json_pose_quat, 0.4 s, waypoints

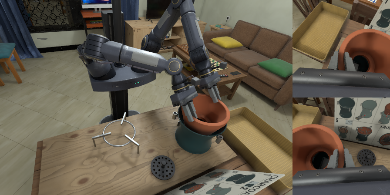R 678 116 1058, 64 19 -75, 30 -95 2, 16. L 622 299 1060, 65 20 -73, 31 -95 2, 16. Base. Camera 998 -257 1526, -69 33 -64, 39 92 5
{"right": {"position": [0.678, 0.116, 1.058], "rotation": [0.046, -0.924, -0.145, -0.352], "gripper": 0.016}, "left": {"position": [0.622, 0.299, 1.060], "rotation": [0.051, -0.919, -0.151, -0.361], "gripper": 0.016}, "base": [0.000, 0.000, 0.000]}

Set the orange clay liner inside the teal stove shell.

{"right": {"position": [0.678, 0.115, 1.027], "rotation": [0.044, -0.921, -0.146, -0.357], "gripper": 0.000}, "left": {"position": [0.619, 0.296, 1.024], "rotation": [0.042, -0.921, -0.145, -0.360], "gripper": 0.000}}
